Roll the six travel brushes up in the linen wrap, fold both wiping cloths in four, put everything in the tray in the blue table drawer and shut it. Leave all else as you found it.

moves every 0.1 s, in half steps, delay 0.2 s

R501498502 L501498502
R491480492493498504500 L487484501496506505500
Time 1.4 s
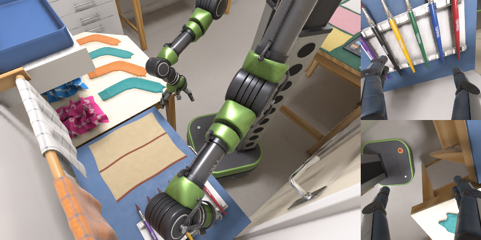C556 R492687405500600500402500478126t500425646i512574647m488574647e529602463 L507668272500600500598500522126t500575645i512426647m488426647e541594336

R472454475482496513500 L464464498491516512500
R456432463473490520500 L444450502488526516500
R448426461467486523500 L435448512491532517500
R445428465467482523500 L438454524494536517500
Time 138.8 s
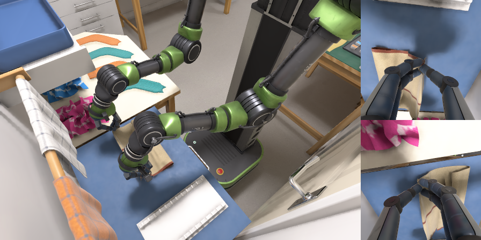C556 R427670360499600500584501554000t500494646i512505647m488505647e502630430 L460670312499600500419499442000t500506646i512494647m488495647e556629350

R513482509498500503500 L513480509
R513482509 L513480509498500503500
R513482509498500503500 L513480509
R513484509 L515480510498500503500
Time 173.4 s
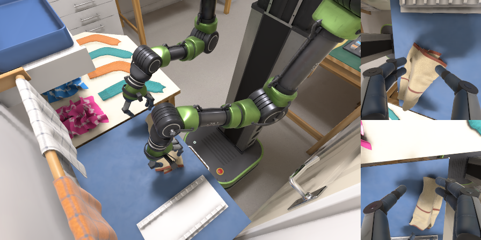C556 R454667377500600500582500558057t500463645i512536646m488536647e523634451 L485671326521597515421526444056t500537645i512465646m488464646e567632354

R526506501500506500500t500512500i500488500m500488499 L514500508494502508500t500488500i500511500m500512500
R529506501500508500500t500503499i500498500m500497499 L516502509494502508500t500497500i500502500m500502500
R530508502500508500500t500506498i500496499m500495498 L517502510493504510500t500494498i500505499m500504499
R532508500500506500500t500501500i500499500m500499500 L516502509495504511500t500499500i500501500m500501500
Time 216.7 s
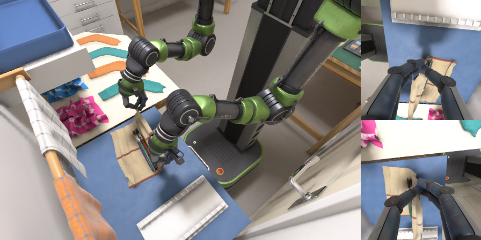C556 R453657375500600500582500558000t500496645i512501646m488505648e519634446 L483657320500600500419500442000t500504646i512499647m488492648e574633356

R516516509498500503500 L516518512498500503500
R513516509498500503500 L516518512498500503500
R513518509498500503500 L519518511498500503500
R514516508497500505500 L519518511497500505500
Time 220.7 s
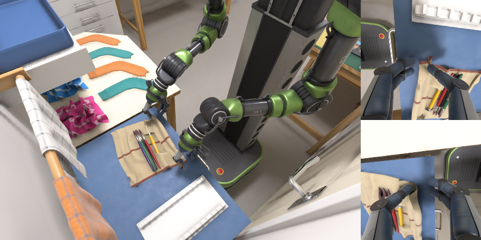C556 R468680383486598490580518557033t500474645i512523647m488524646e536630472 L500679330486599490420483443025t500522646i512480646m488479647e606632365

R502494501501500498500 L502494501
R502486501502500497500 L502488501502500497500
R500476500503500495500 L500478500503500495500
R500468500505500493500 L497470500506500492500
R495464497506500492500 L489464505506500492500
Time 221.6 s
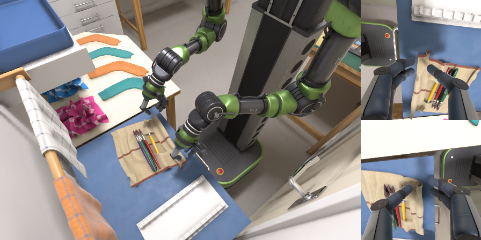C556 R467673383492600495582510557032t500475645i512524647m488524646e534632468 L498672331492600494419490443024t500521645i512480646m488480647e601633364

R482496484502504497500 L454498524503504495500
R482498484502506497500 L454498524502506497500
R482500484502506497500 L454500524502506497500
R480498483502506497500 L452500522502506497500
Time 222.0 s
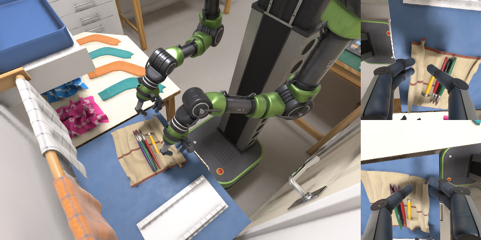C556 R463671380495600497583505555032t500475645i512524647m488524646e530633461 L490671335496600497417495445024t500521645i512480646m488480647e591634361

R480498483502504497500 L452500522502506497500
R481498482501504496500 L454500524502504497500
R483500483501504496500 L454500524502504497500
R485500487502506497500 L458498521502504497500
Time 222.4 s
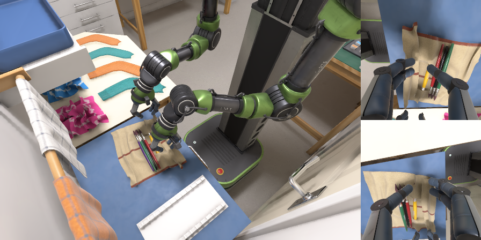C556 R460671376498600499585503552032t500475645i512524647m488524646e526634455 L481672339498600498415497448024t500521645i512480646m488480647e582634360

R486498488 L466498517
R491498491 L475498514503504500500
R495498494500502500500 L483500510
R498498496
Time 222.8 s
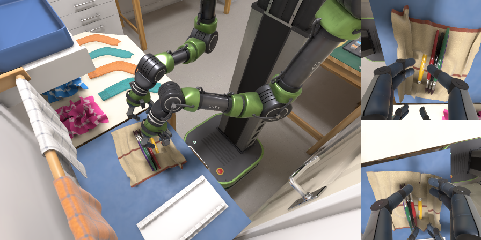C556 R457671374500600500587500550032t500475645i512524647m488524646e523634451 L473672342500600499414500450024t500521645i512480646m488480647e573633359

L498498503500500500500
hold
hold
hold
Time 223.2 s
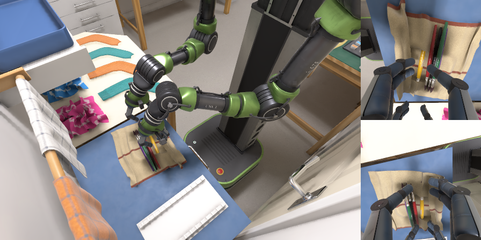C556 R456671373500600500587500549032t500475645i512524647m488524646e522634449 L471672343500600500413500451024t500521645i512480646m488480647e571633359

R502502501t500504500i500495500m500496500 L502502501t500498500i500501500m500502500
R502504501 L502504501t500494498i500505499m500506498
R502508504t500504500i500495500m500496500 L503508502500502500500t500498499i500502499m500502499
R502510504t500501500i500499500m500501500 L502512504t500493498i500505499m500506499
R502514504t500504499i500497499m500497499 L502516504500504500500t500502501i500499501m500498501
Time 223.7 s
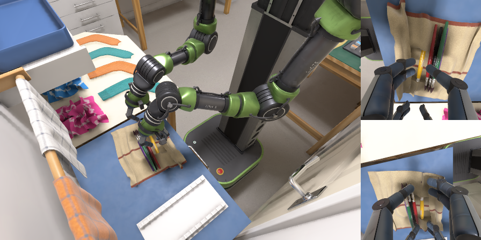C556 R456672373500600500587500549025t500478645i512520647m488521646e522634449 L471672343500600500413500451018t500518645i512482646m488483646e571633359

R503518502t500502500i500499500m500497500 L503518507500504500500
R502520501t500504499i500496499m500496499 L504518505500504500500
R502520501t500509497i500492498m500493498 L504518505
R500520503t500501500i500499500m500500501 L500518503
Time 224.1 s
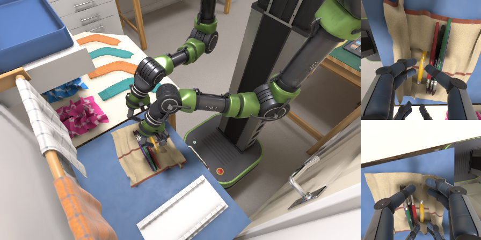C556 R456675374500600500587500549020t500481645i512518646m488519646e523634450 L471675344500600500412500453019t500518645i512483647m488483646e572633359

R502520501t500497501i500503501 L500518503499502502500
R502520501t500495502 L502516501
R502520501 L502516501
R502518501 L502514501
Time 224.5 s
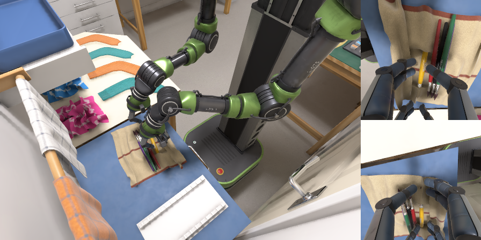C556 R456679374500600500587500549017t500483645i512516646m488517646e523634451 L472679344500600500411500454020t500519645i512482647m488482647e572633359

R502514501 L502512501
R502510501 L502510501
R502508501
L503504500
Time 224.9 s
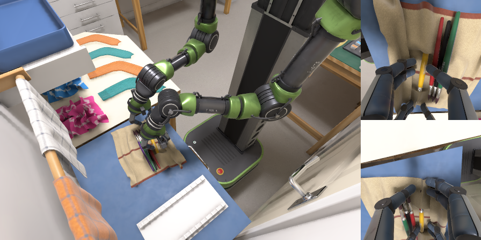C556 R456682374500600500587500549020t500481645i512518646m488518647e523634451 L471682344500600500411500454020t500519645i512482647m488482647e573633359

hold
hold
Lt500500501
hold
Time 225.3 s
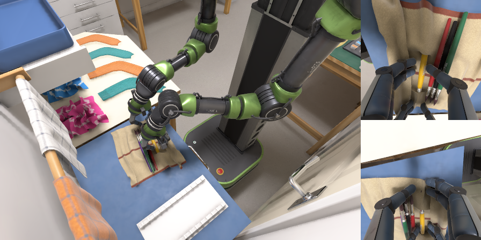C556 R456683374500600500587500549020t500481645i512518646m488518647e523634451 L472682344500600500411500454020t500519645i512482647m488482647e573633359

Lt500499501i500502500m500502500
L498498499t500494500i500505500m500505500
L497498498
L497498498t500494499i500505500m500505500
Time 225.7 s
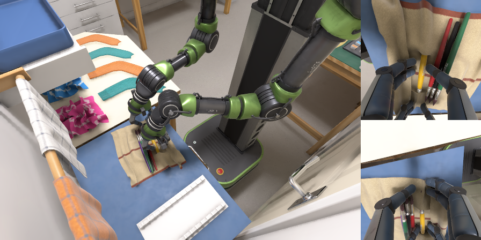C556 R456683374500600500587500549019t500481645i512518646m488518647e523634451 L472682344500600500411500454019t500518646i512483647m488483647e573633359

Lt500494500i500505500m500505500
L500498500t500499500i500506500m500501500
Lt500497499i500502499m500503499
Lt500493496i500505497m500506497
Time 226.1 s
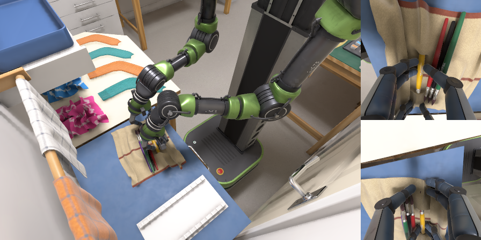C556 R456683374500600500587500549019t500481645i512518646m488518647e523634451 L471682344500600500411500454009t500513646i512487647m488487647e573633359

Lt500489494i500507496m500508496
Lt500489495i500508497m500509497
Li500508497
hold
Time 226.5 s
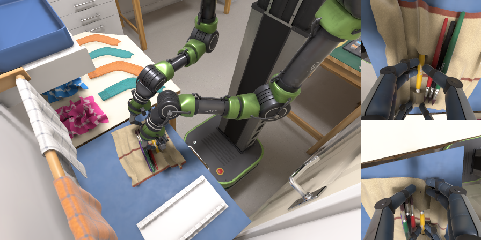C556 R456683374500600500587500549019t500481645i512518646m488518647e523634451 L471682344500600500411500454006t500511644i512489646m488488646e572633359

hold
Rm500500499
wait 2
Rm500500501 L503498500
L504496498
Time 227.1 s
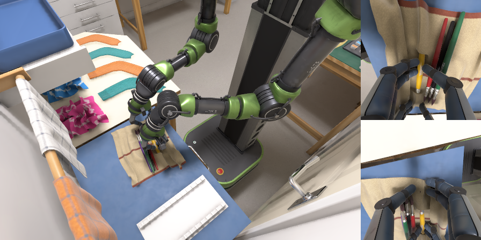C556 R456683374500600500587500549019t500481645i512518646m488518646e523634451 L471682344500600500411500454006t500511644i512489646m488488647e572633359

L503494495
L505492493
L506494492t500496499i500504499m500505498
L507494490t500500501i500500501m500501499
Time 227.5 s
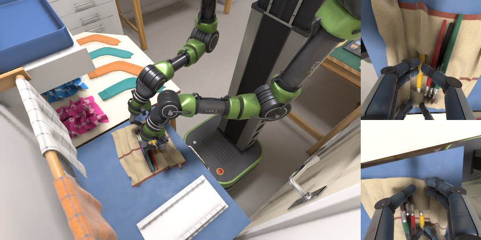C556 R456683374500600500587500549019t500481645i512518646m488518647e523634451 L471681343500600500411500454000t500507643i512492645m488491646e573633359

Rm500501500 L507492490
L506490492
L507490493t500498499i500502499m500501500
L507490493t500497499i500503499m500502500
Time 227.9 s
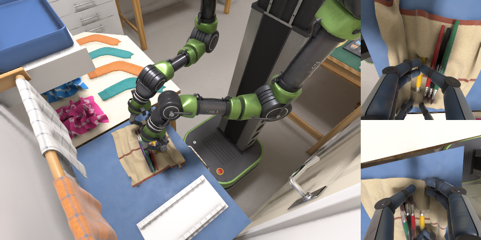C556 R456683374500600500587500549019t500481645i512518646m488518647e523634451 L472680342500600500411500454000t500506644i512493646m488493645e573633359

L507490493t500499502i500503501m500501502
L506490492m500501502
L506490492m500502501
L506490492t500498499i500502499
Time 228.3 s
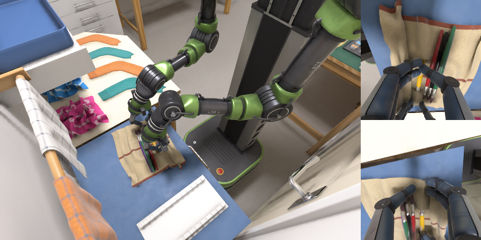C556 R456683374500600500587500549020t500481645i512518646m488518647e523634451 L473678340500600500411500454000t500505644i512494646m488493646e574633359

L505492493t500494497i500506497m500505498
Lt500491496i500508497m500507497
L503498500t500493497m500506498
Lt500498500i500502500m500501500
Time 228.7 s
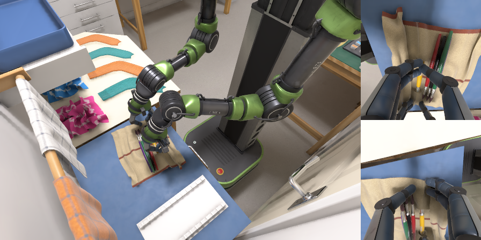C556 R456683374500600500587500549020t500481645i512518646m488518647e523634451 L474677339500600500411500454000t500504645i512496646m488495646e574633359

Lt500501500i500500499m500499500
Lt500506500i500495500m500495500
Lt500511500i500489500m500490500
Lt500513500i500488500m500489500
Ri500501501
Lt500505500i500495500
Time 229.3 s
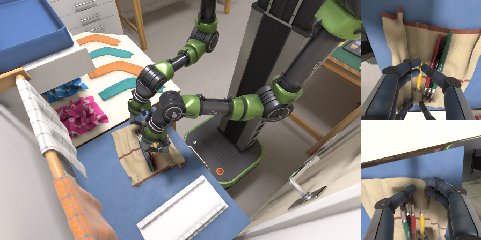C556 R456683374500600500587500549020t500481645i512518646m488518647e523634451 L474677339500600500411500454005t500511645i512490646m488490646e574633359

hold
hold
Ri500501500
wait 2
L500500503
L499500504
L497500508
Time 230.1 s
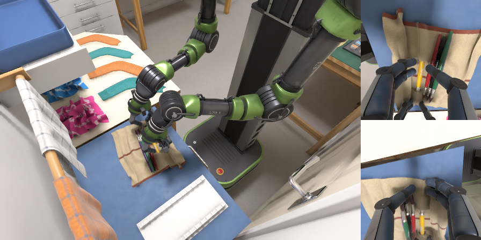C556 R456683374500600500587500549020t500481645i512518647m488518647e523634451 L474677339500600500411500454018t500518645i512483646m488483646e574633359

L496500512
L497502515
L496502517
L493504517
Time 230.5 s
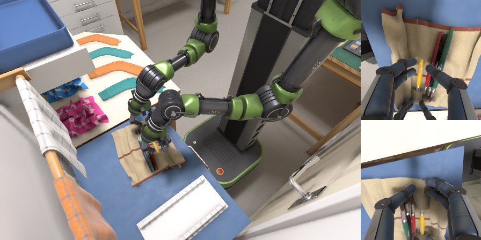C556 R456683374500600500587500549020t500481645i512518647m488518647e523634451 L473677340500600500411500454018t500518645i512483646m488483646e574633359

L493504517
L494506515
L495510514
L499514509
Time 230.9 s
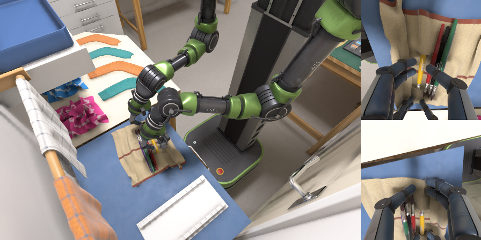C556 R456683374500600500587500549020t500481645i512518647m488518647e523634451 L472678343500600500411500454018t500518645i512483646m488483646e573633359

L501516506
L500516503
L500514503
L502510501
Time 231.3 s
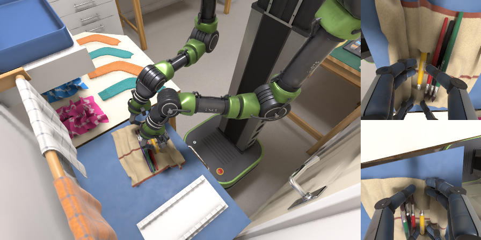C556 R456683374500600500587500549020t500481645i512518647m488518647e523634451 L471681344500600500411500454018t500518645i512483646m488483646e573633359

L502508501t500500501
hold
hold
hold
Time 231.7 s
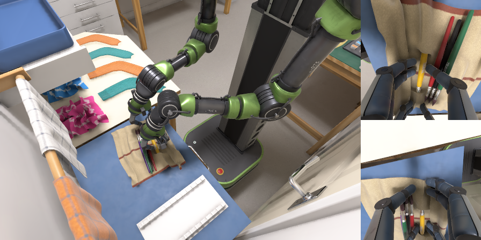C556 R456683374500600500587500549020t500481645i512518647m488518647e523634451 L471683345500600500411500454018t500518645i512483646m488483646e573633359

L501500498t500498500i500502500m500502500
L500500497t500495500i500505500m500504500
hold
L500500500t500495500i500505500m500504500
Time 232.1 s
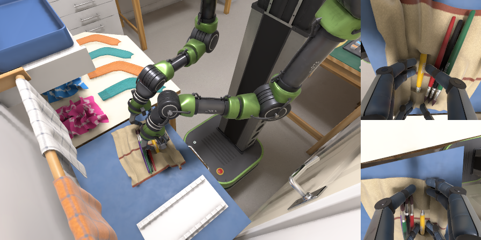C556 R456683374500600500587500549020t500481645i512518647m488518647e523634451 L471683344500600500411500454015t500516645i512485647m488485646e573633359

Lt500499500i500501500m500501500
Lt500492497i500506498m500506498
Lt500484493i500512495m500512495
Lt500479490i500516493m500516493
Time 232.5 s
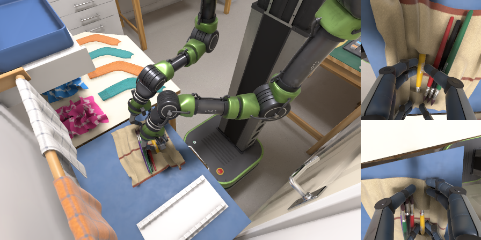C556 R456683374500600500587500549020t500481645i512518647m488518647e523634451 L471683344500600500411500454012t500514646i512486647m488486647e572633359

hold
Lt500482491
hold
hold
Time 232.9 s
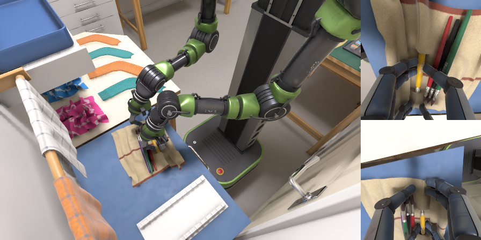C556 R456683374500600500587500549020t500481645i512518647m488518647e523634451 L471683344500600500411500454008t500512645i512487647m488486646e572633359

L501498498
L501496498
L502494497
L504492498
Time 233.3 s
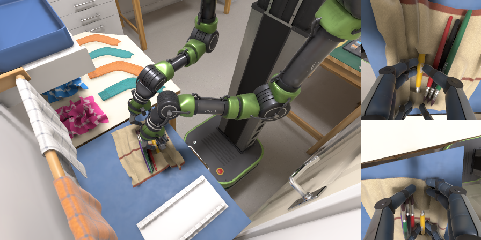C556 R456683374500600500587500549020t500481645i512518647m488518647e523634451 L471683344500600500411500454008t500512645i512487647m488486646e572633359

L504492498
L504490498
L502490497
L503490495
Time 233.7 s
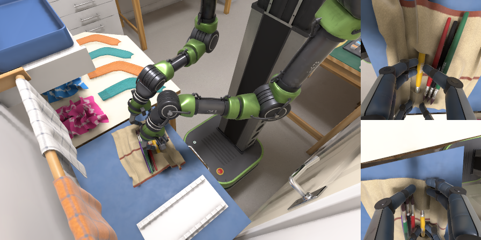C556 R456683374500600500587500549020t500481645i512518647m488518647e523634451 L471682344500600500411500454008t500512645i512487647m488487646e572633359

L503492495
L504492498
L504492498
Lt500493497m500507498
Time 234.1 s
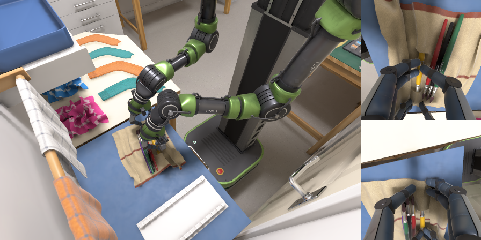C556 R456683374500600500587500549020t500481645i512518647m488518647e523634451 L471680343500600500411500454000t500502640i512495644m488494643e573633359

Lt500507505i500497503m500496503
Lt500506505i500498503m500498503
Lt500504505i500500503m500500503
Lt500500502i500502501
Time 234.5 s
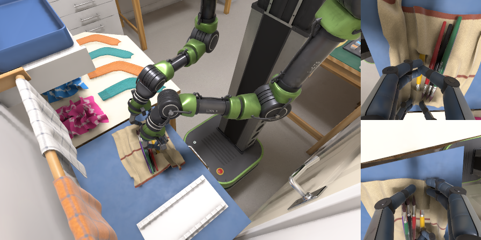C556 R456683374500600500587500549020t500481645i512518647m488518647e523634451 L471680343500600500411500454000t500504642i512494645m488494645e573633359

Lt500499500i500502500m500501500
Lt500490495i500508496m500508496
Lt500483491i500513494m500513494
Lt500482490i500514493m500514493
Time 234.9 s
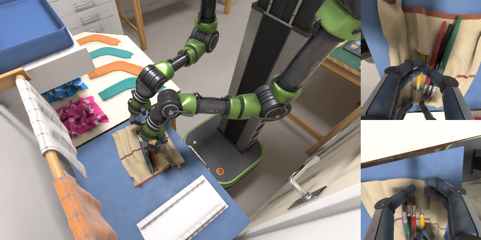C556 R456683374500600500587500549020t500481645i512518647m488518647e523634451 L471680343500600500411500454000t500505645i512496646m488495646e573633359

hold
hold
Lt500486492
hold
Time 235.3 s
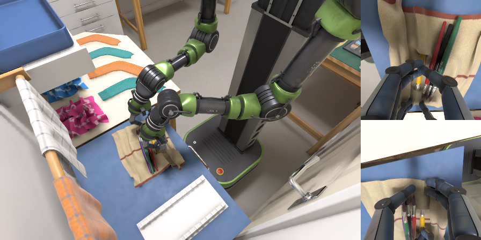C556 R456683374500600500587500549020t500481645i512518647m488518647e523634451 L471680343500600500411500454000t500502643i512497645m488497645e573633359

Lt500491495i500508496m500507496
Lt500504499i500497499m500497499
Lt500514502i500488501m500488501
Lt500515502i500486501m500487501
Li500489502m500489502
hold
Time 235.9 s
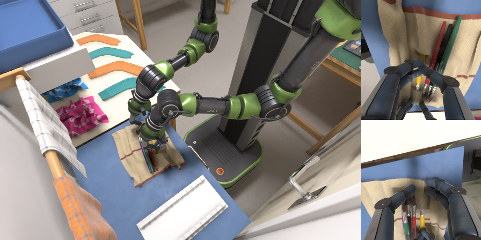C556 R456683374500600500587500549020t500481645i512518647m488518647e523634451 L471680343500600500411500454001t500509644i512492645m488491645e573633359

hold
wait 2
L500498503
L499498504502500501500
Rm500499500 L499498509503502502500
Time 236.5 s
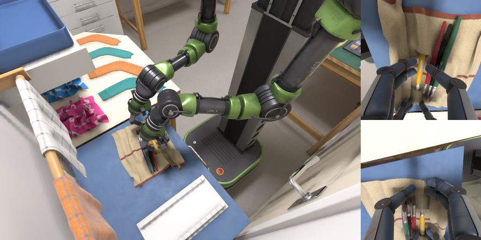C556 R456683374500600500587500549020t500481645i512518647m488518647e523634451 L471680343500600500411500454017t500518645i512484647m488483647e573633359

L497498510505502503500
L498496513505502503500
Rm500501500 L497496515507502505500
Rm500501500 L496496517507502505500
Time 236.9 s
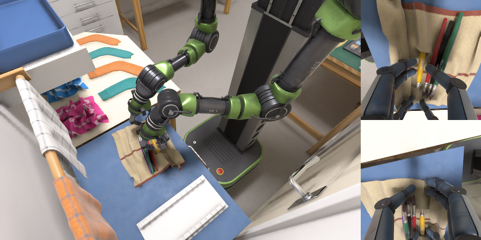C556 R456683374500600500587500549019t500481645i512518647m488517647e523634451 L471679344499600502411500455017t500518645i512484647m488483647e573633359

Ri500500499 L496498517507502505500
L494500518507502505500
L496504517507502505500
Ri500500501 L498508513505502503500
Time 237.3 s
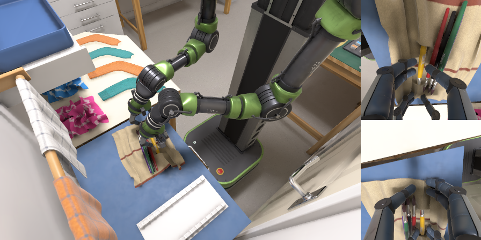C556 R456683374500600500587500549020t500481645i512518646m488518647e523634451 L470679347496600505410499456017t500518645i512484647m488483647e573633359

Ri500500501 L499512509
L500514507
L499512504
L499510504
